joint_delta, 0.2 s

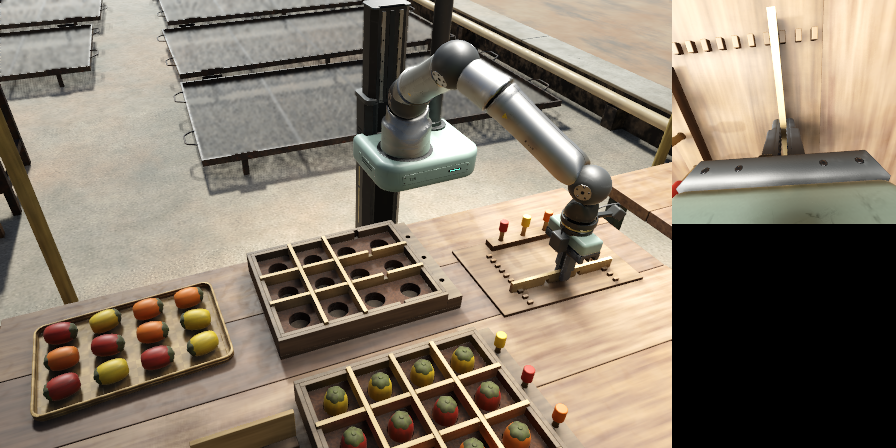R joints 16 53 38 79 -35 60 -59, 653 69 26, 0 0 -100, 100 -4 0, 7. Torso joints 468. Base. Camera 1297 -694 802, -76 28 -59, 36 93 -1

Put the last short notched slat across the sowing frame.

R501497501500502503499493
